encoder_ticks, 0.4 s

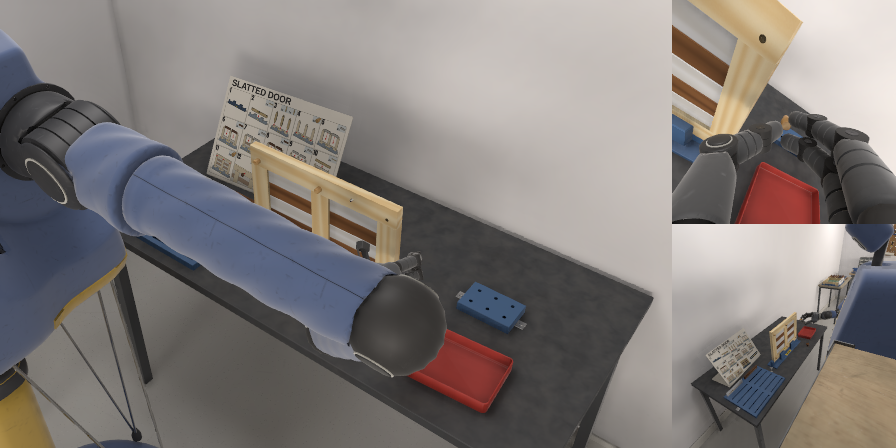R joints 10 92 -71 129 44 -28 123, 588 -527 228, 92 2 -38, 22 -85 48, 1, tips 0 -13 176, 15 15 178, -15 7 176. Torso joints 813. Base. Camera -453 -1115 1331, 62 46 -64, 60 -80 0
2163,3090,1243,3515,2553,1730,3446,1,0,-13,176,15,15,178,-15,7,176,813,0,0,2048

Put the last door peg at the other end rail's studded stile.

2116,2969,1172,3552,2886,1867,3477,0,0,-9,174,15,8,176,-15,7,176,812,0,0,2048
